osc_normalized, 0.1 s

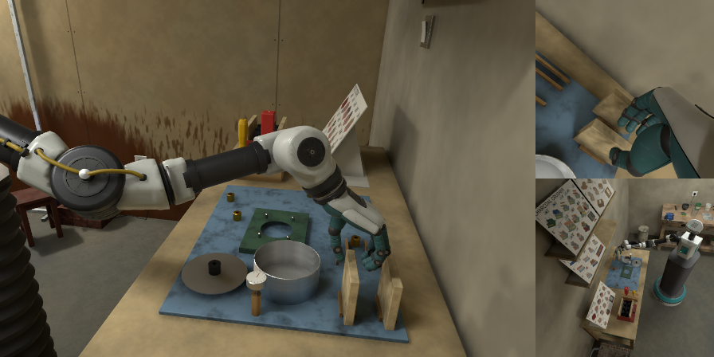R 467 -732 120, 0 0 -100, 59 -81 0, 29, tips 15 24 124, 21 69 125, 4 68 125, -13 69 121, -27 71 110. Base. Camera -67 -956 505, 72 57 -40, 63 -78 3

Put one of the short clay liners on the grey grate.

[-0.001, 0.001, -0.037, 0.000, 0.000, 0.000, 0.39, 0.000, 0.000, 0.000, 0.000, 0.000, 0.000, 0.000, 0.000, 0.000, 0.000, 0.000, 0.000, 0.000, 0.000, 0.000, 0.000, 0.000, 0.000]
